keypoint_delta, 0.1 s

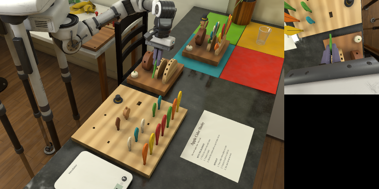R 73 671 923, -10 98 -19, -87 0 48, 5. Base. Camera 844, 1 68 73, 100 -2 0

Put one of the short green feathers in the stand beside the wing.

R529497560481493479490493475 B500500500
